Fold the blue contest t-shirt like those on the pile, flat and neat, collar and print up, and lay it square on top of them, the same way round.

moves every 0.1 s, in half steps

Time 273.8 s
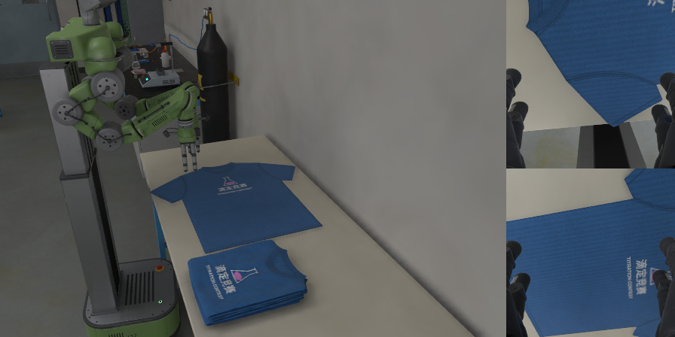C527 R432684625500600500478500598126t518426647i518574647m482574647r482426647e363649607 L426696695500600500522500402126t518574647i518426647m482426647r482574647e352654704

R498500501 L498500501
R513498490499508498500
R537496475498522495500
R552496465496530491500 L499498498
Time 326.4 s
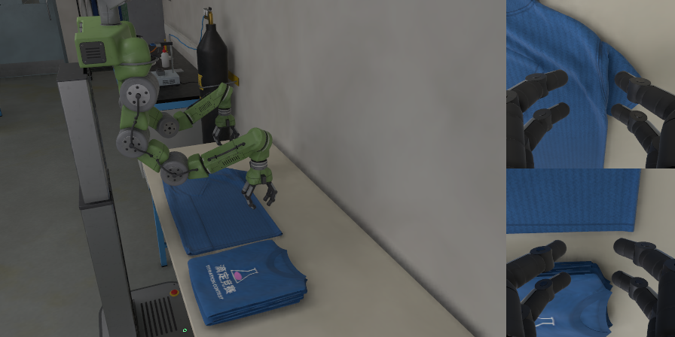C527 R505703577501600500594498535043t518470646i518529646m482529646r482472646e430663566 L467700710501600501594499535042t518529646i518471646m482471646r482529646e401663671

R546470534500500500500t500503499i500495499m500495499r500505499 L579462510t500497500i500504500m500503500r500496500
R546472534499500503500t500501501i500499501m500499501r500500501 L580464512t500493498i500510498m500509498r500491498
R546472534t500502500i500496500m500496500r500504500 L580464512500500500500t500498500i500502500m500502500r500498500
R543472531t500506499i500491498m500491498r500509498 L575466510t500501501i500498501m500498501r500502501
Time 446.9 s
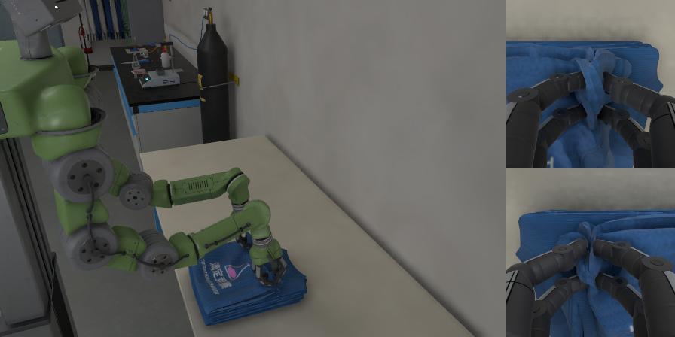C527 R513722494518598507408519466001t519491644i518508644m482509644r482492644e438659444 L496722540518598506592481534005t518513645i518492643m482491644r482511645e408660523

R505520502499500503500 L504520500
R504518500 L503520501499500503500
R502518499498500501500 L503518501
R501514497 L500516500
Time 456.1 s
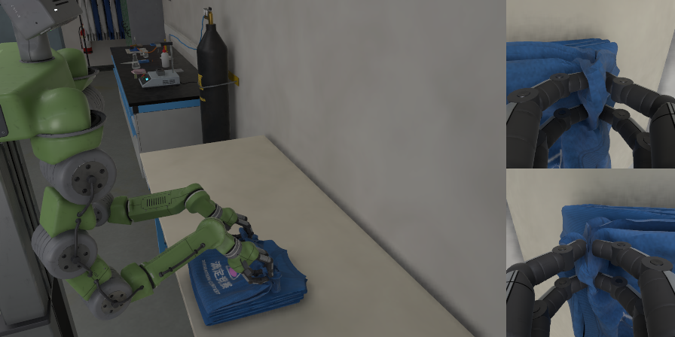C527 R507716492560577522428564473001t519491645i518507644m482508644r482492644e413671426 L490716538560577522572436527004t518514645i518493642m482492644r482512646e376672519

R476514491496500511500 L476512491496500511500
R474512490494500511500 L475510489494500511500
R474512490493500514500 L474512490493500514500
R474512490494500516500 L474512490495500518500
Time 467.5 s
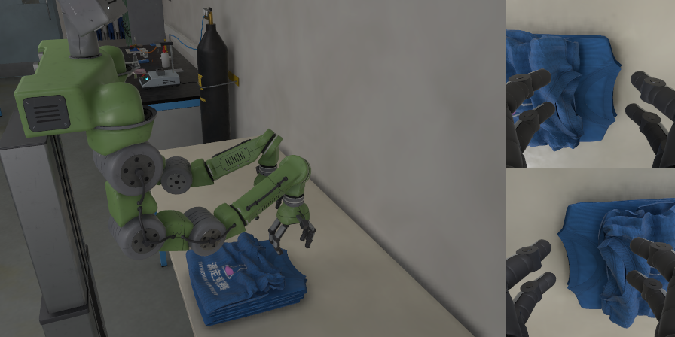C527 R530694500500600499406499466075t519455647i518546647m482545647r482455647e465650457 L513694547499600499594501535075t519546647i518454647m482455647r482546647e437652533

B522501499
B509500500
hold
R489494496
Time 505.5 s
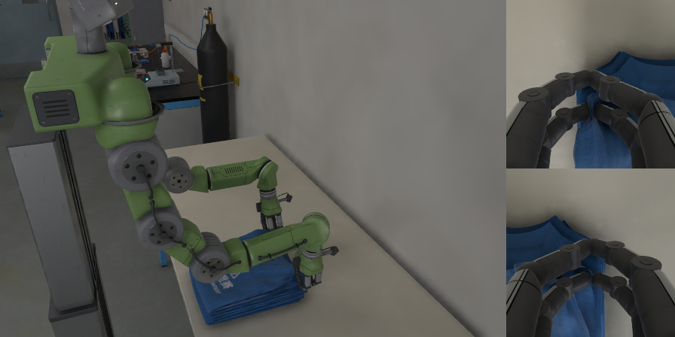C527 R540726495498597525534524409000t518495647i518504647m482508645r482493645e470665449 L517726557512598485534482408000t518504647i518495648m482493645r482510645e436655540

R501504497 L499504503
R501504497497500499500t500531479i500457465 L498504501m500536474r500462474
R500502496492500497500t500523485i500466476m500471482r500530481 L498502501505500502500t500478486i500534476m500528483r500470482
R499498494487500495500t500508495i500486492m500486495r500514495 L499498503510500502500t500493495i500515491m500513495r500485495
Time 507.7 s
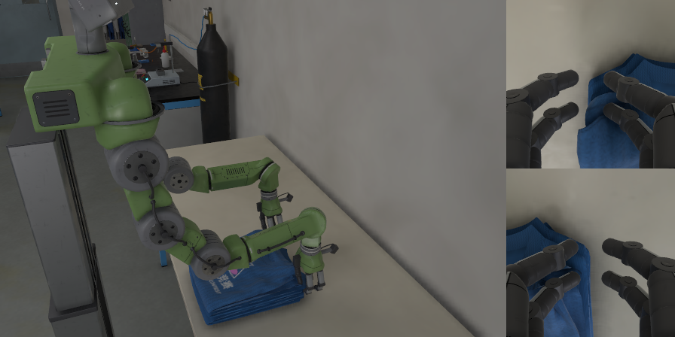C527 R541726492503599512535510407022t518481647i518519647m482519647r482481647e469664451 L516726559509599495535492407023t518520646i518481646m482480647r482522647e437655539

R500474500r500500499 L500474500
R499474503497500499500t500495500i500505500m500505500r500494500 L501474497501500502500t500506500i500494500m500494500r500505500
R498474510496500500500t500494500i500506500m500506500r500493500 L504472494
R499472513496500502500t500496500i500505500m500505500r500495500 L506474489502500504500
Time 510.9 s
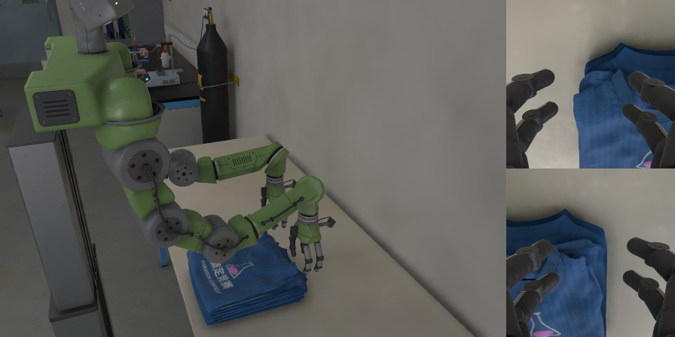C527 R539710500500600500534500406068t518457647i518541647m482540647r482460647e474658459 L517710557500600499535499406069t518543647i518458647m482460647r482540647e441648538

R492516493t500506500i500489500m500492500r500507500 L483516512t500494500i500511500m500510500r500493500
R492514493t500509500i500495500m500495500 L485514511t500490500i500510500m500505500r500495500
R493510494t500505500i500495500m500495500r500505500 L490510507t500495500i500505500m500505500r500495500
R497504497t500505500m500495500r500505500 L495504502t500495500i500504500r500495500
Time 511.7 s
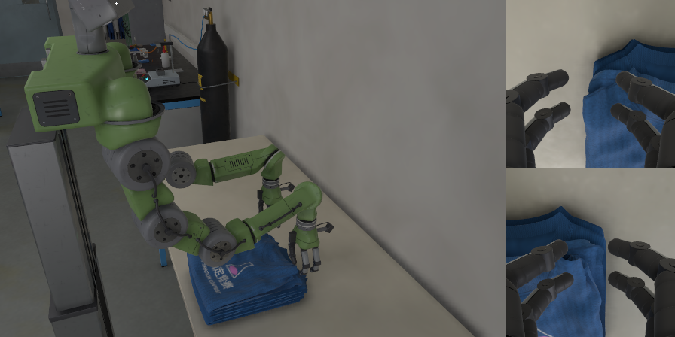C527 R537713499500600500534500406036t518472646i518524646m482525645r482475645e472660458 L514713559500600499535499406045t518531647i518471647m482471647r482530647e439650539

R493506484518500496500t500505500i500493499m500493499r500507499 L493504499490500492500t500494499i500509498m500509498r500491498
R489508476524502496500t500503500i500498500m500497500r500503500 L490506498486498489500t500497500i500502500m500502500r500498500
R489508476524502496500t500501500i500498500m500498500r500502500 L488506499486498489500t500495499i500507499m500506499r500493499
R491508475524502496500t500510497i500487496m500488496r500513496 L489506500486500489500t500501501i500499501m500498501r500501501
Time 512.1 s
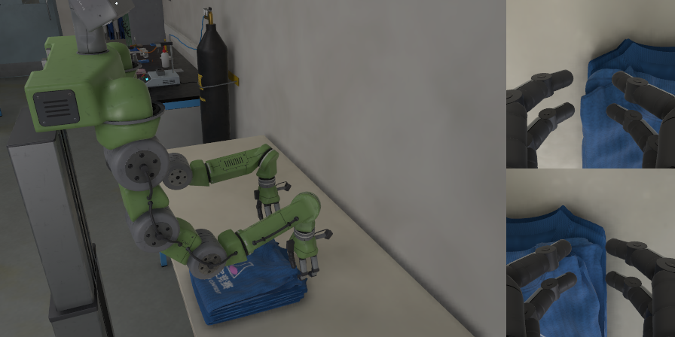C527 R536715496502599514534512407032t518474646i518522646m482523646r482477646e466664450 L513714559506599492535490407036t518527646i518476646m482476646r482525646e435652540

R492510477527502497500t500503500i500498500m500498500r500502500 L491508500483500488500t500498500i500502500m500502500r500497500
R493510479527502497500t500503501i500497501m500497501r500503501 L494508501483498488500t500492498i500510497m500511497r500489497
R493510479524502496500t500501501 L492508501484498490500t500497500i500501500m500501500r500499500
R493514485515502495500t500503501m500499501 L491508500484500490500t500498500i500503500m500503500r500497500
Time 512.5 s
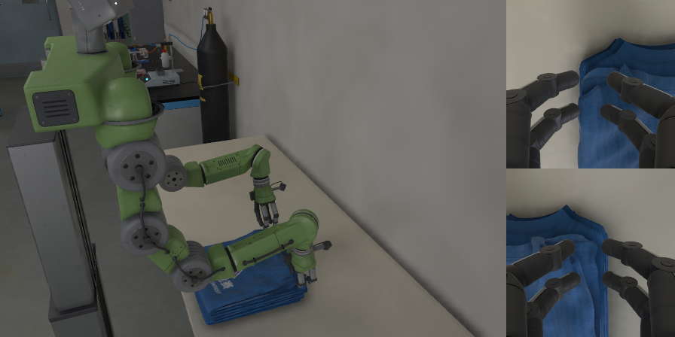C527 R535717491506594535533531411023t518479646i518518646m482519646r482481646e459668443 L511716559515596478534474410023t518522645i518482645m482482645r482517645e431654541

R495520494t500506498i500491497m500492497r500509497 L491506500486500489500t500495499i500507498m500507498r500493498
R498522501499500498500t500500501i500500499m500500501r500500501e497500499 L491506500491498491500t500499501i500498501m500498501r500503501e487516501
R497524503497500499500t500500501i500502501m500501501r500499501e499502503 L495508498498500496500e496512500
R496516506495500498500t500499501i500504502e499504503 L499508498503500501500e502504499
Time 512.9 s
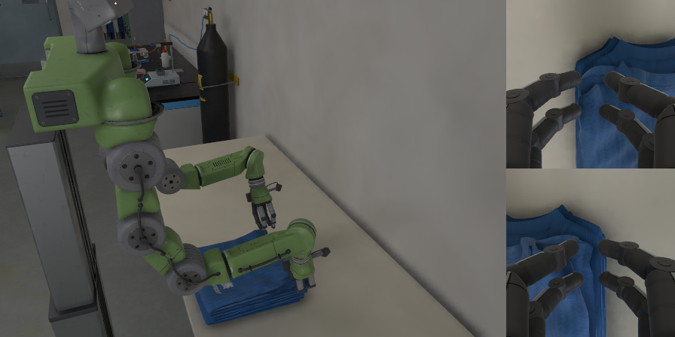C527 R534722491508593536533532411018t518481647i518516646m482517646r482484646e457669443 L510718559521594472533466412024t518521646i518481646m482481646r482519646e428657541

R495504509t500501500i500502501m500501500r500499500e500502504 L499508498r500502501e504502498
R492498510497500497500e500500504 L499508498503500501500e502502499
R492500510497500497500e500500504 L498508496504500500500e501502497
R492500512497500497500e501500506 L497506497505500502500e501502497
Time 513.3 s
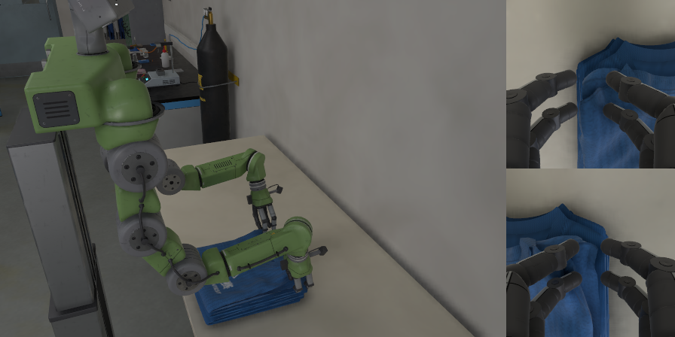C527 R534723493509594533534529410020t518482647i518518647m482518646r482483647e456669443 L511720559520594474533468411027t518522647i518479646m482479646r482521647e428658541

R493498514496500500500e502498505 L497506497
R494498511496500500500e502498505 L499508498504500500500
R494498511497500497500e501500506 L499508498504500500500
R494498511497500497500e500500504 L499508498503500501500
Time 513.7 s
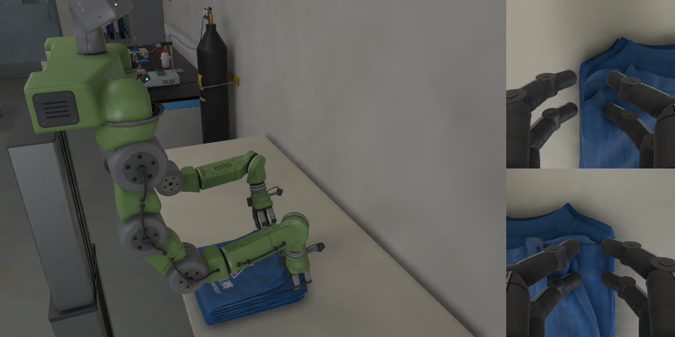C527 R532723496510595530534525409020t518482647i518518647m482518646r482483646e456669444 L510722558519596477533472410027t518522647i518479646m482479646r482521647e428658540

R494498511497500497500e502498505 L498508496503500501500
R495498509e502498505 L497504497503500501500
Re502500504 L497500499
Rr500499500
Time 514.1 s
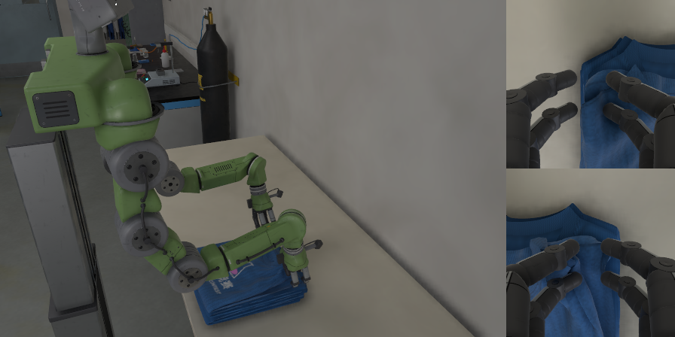C527 R532723498511595529534523409020t518482647i518518647m482518646r482483646e456669445 L510723558518596479533474410027t518522647i518479646m482479646r482521647e428658540

R497500499
hold
hold
hold
Rr500499501
hold
hold
hold
hold
hold
hold
hold
Rr500501499
hold
hold
hold
hold
hold
Rr500499501
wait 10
Rr500500499
hold
hold
Rr500499500
hold
Rr500499501
hold
hold
hold
hold
hold
R499492498r500501500
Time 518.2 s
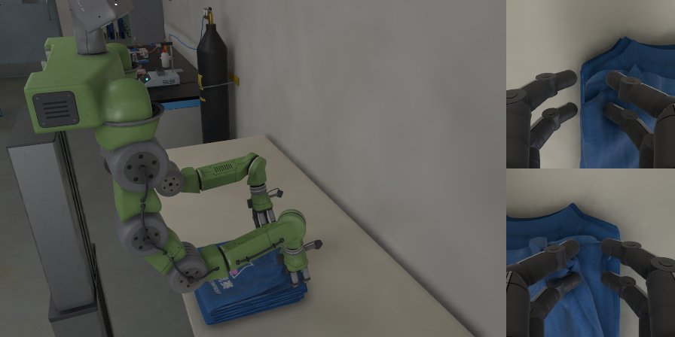C527 R532723498511595529534523409020t518482647i518518647m482518646r482482647e456669445 L510723558518596479533474410027t518522647i518479646m482479646r482521647e428658540

R499486498
R499484498
R499486498
R495490509
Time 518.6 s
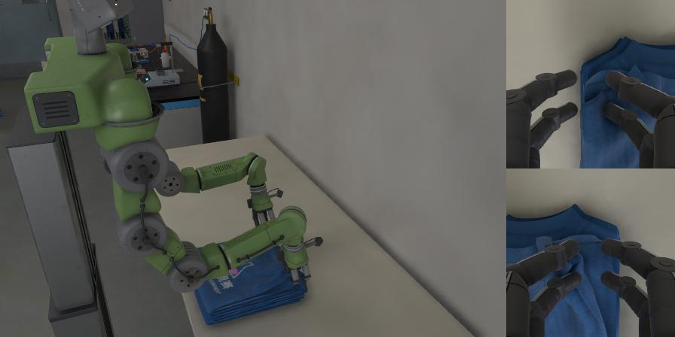C527 R532720498511595529534523409020t518482647i518518647m482518646r482483647e456669445 L510723558518596479533474410027t518522647i518479646m482479646r482521647e428658540

R493496519
R494504516496500500500
R496512506492500497500
R498514501491500495500
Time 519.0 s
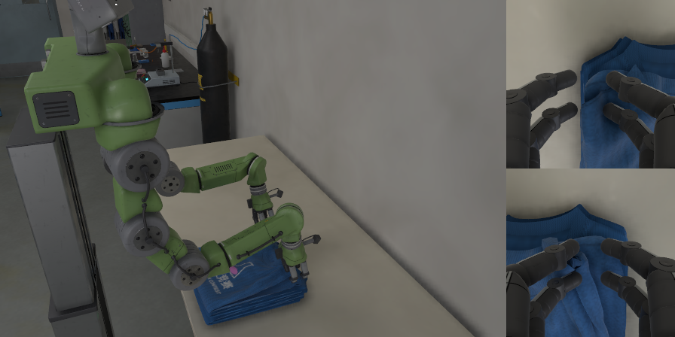C527 R531722500512596525534519408020t518482647i518518647m482518646r482483647e457669446 L510723558518596479533474410027t518522647i518479646m482479646r482521647e428658540

R498514501492500497500
R497514499492500497500
R496512502494500496500
R498508501497500497500r500499500
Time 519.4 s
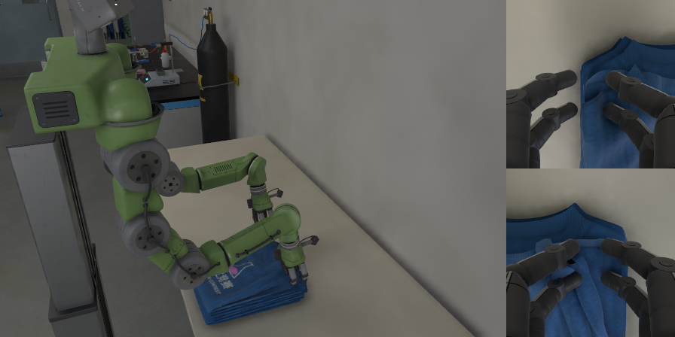C527 R531724501515597520535514407020t518482647i518518647m482518646r482483646e456669447 L510723558518596479533474410027t518522647i518479646m482479646r482521647e428658540

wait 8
Rr500498501
hold
hold
hold
hold
hold
hold
hold
Rr500498502
hold
hold
Rr500498501
hold
hold
Rr500498500
hold
Rt500502499i500498499m500498499r500503499 Lt500498500i500501500m500501500r500498500
R496500502497500499500t500506498i500492498m500493498r500509498 L499500498t500494498i500508498m500508498r500491497
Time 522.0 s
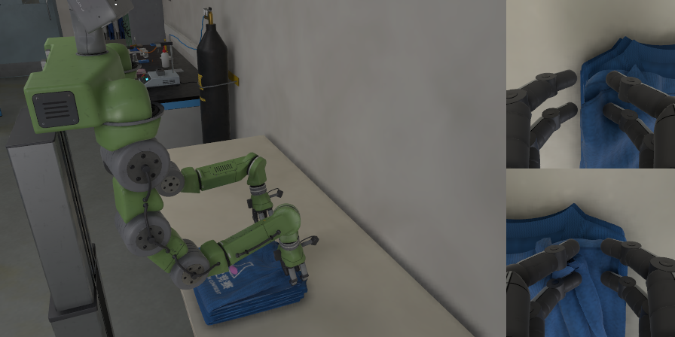C527 R531724501515597520535513407019t518483647i518517647m482518646r482483646e456669447 L510723558518596479533474410026t518521647i518479646m482479646r482521647e428658540

Rt500511496i500485494m500485495r500517494 L500500496t500496500i500504500m500504500r500496500
R496502502500500500500t500516493i500477489m500477490r500524489 L500500496497500499500t500493498i500509497m500509497r500490497
R498500501503500501500t500519490i500473485m500473485r500528484 Lt500500501i500499501m500499501r500501501
R498498501504500500500t500513494i500482491m500480490r500519490 L498498496497500499500t500498499i500503499m500503499r500497499
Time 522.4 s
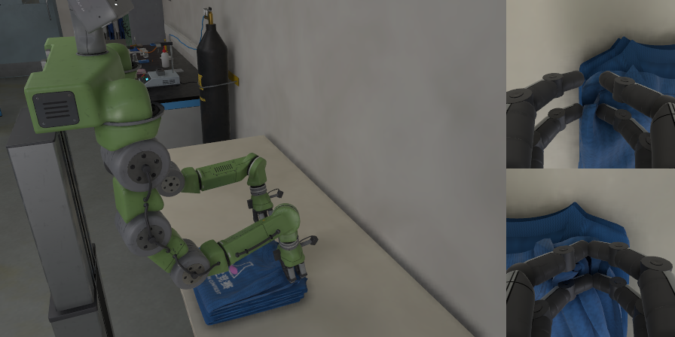C527 R531725501514597519535513407000t518493643i518504641m482507643r482496642e457669448 L511724558519596478533472410013t518515646i518486645m482486645r482513645e429658540

R498498501504500500500 Lt500491497i500513496m500513496r500488496
R496500502505500502500 L498500496497500499500t500497500i500501501m500501501r500499501
R499498503505500502500t500517491i500477487m500475485r500524485 L500500496497500497500t500499502i500500502m500500502r500499502
R499500503505500502500e503498501 L501500497497500497500t500501501i500499501m500501500r500498500e501510502
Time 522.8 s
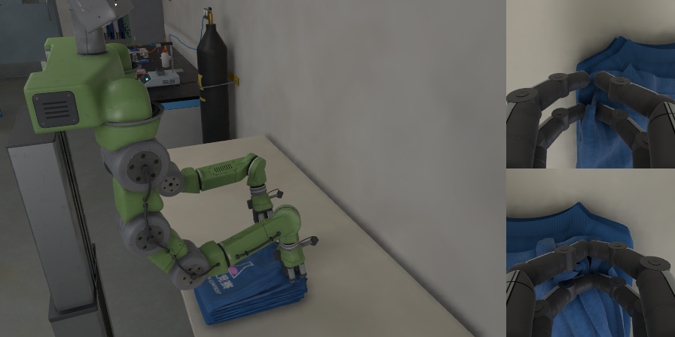C527 R530725502513596523535517408000t518493643i518503642m482506643r482496642e456669447 L511724557520595476533470410006t518512646i518489645m482488646r482511646e428659540

R498500501505500502500t500522487i500472481m500469479r500530479e502496499 L499500498495500498500t500491496i500513494m500514494r500486494e502520504
R498500501508500503500t500523486i500470479m500468478r500531478 L499500498493500499500t500497501i500502501m500503501r500497501
R497500499508500503500m500467478 L499500498495500498500t500499502i500500503m500497502r500503502
R497500499t500523486r500531478 Lt500499502i500499503r500503501
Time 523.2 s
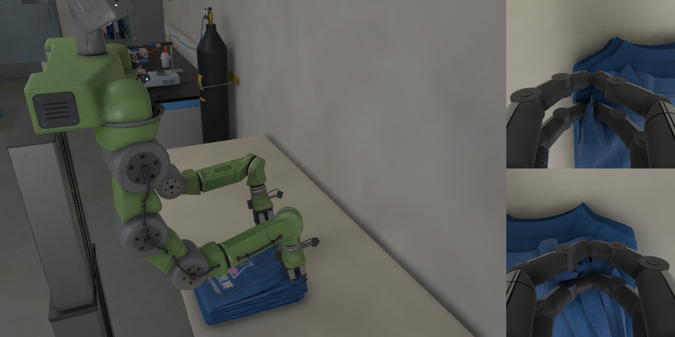C527 R530725502511595528534522409000t518494643i518503642m482506643r482497642e456668446 L511724557521594472533466412000t518508646i518492646m482489647r482510647e428661541

Lt500496500i500503501
Rr500532478 Lt500495500i500505500
Rm500467477 Lt500495500i500506500
Lt500494499i500507499
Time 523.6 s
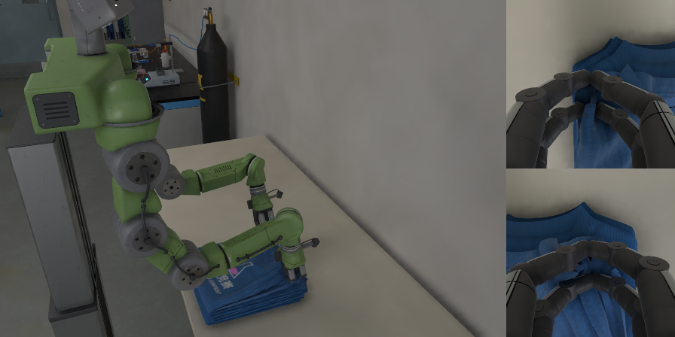C527 R530725502511595528534523409000t518494644i518503642m482506643r482497643e456669446 L511724557521594471532466412000t518506648i518493648m482487647r482511646e428662541

Rr500532477 Lt500492496i500512494m500511496r500490497
Lt500481489i500527484m500526487r500476488
Lt500472482i500540471m500537477r500464477
Lt500469478i500543465m500540471r500461472
Lt500470479
hold
Li500543466
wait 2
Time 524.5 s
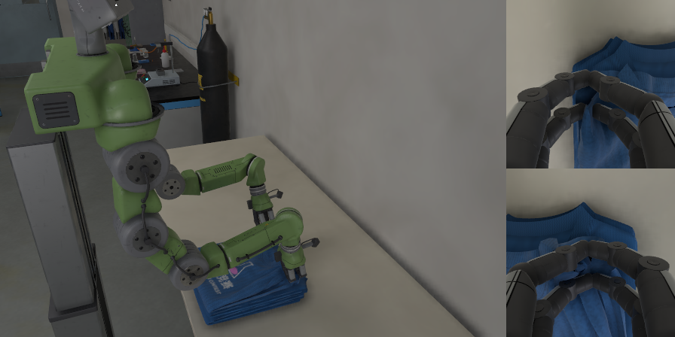C527 R530725502511595528534523409000t518494644i518503642m482506643r482497643e456669446 L511724557521594472532466412000t518503646i518494647m482491646r482508645e428662541

R501498497
R504500494
R505500491
R503500492
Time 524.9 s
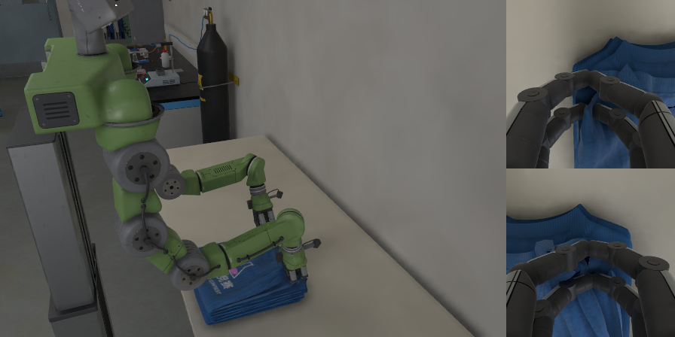C527 R531725501511595528534523409000t518494644i518503642m482506643r482497643e457668446 L511724557521594472532466412000t518503646i518494647m482491646r482508645e428662541

R503500492t500494503i500508504m500506503r500493504
R505500491t500498503i500503504m500501503r500498504
R505500491i500503504
R505500491t500503501i500499502m500498501r500502501
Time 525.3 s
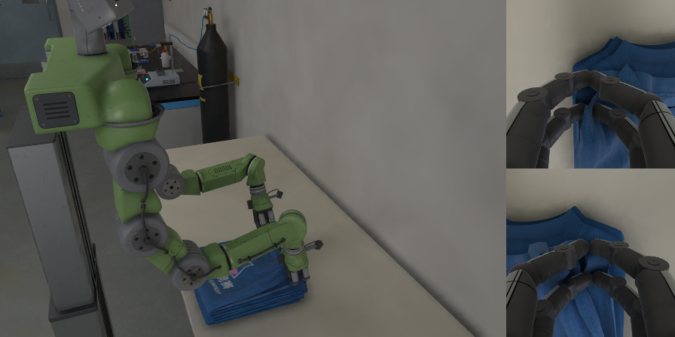C527 R532725500511595528534523409000t518491646i518507646m482508646r482494646e457668446 L511724557521594472532466412000t518503646i518494647m482491646r482508645e428662541

R505500491t500504500i500497500m500496500r500504500
R503500492t500505500i500495500m500495500r500505500
Rt500506500i500495500m500494500r500506500
Rt500506499i500494499m500493499
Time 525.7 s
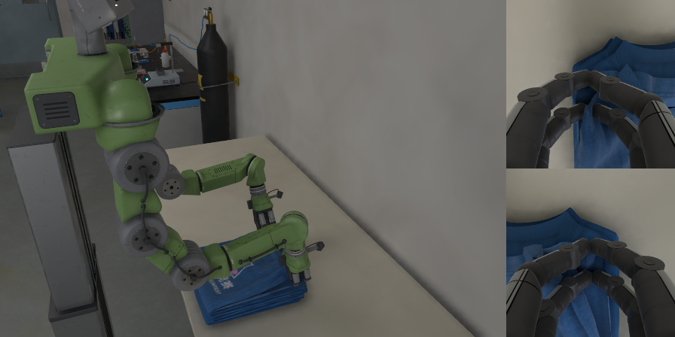C527 R533725498511595528534523409000t518494648i518507648m482507648r482495648e457668446 L511724557521594472533466412000t518503646i518494647m482491646r482508645e428662541

Rt500506497i500491496m500491496r500509496
Rt500519490i500473485m500474485r500527484
Rt500529482i500460472m500461472r500540471
R499494498t500527483i500462474m500463474r500538473
R498484496t500515491i500476486m500476486r500523485
R500476496t500502497i500493496m500493496r500505496
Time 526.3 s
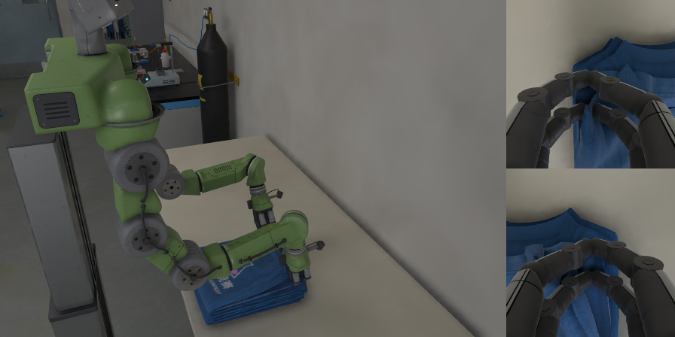C527 R533724498511595528534523409000t518496647i518506648m482506647r482497648e457668446 L511724557521594472533466412000t518503646i518494647m482491646r482508645e428662541

R500474496t500491500i500507499m500506499r500491499
R499476498498500501500t500497500i500502499m500502499r500497499
R499482503496500502500t500494500i500507500m500507500r500493500
R500484509494500501500t500497500i500504500m500504500r500496500
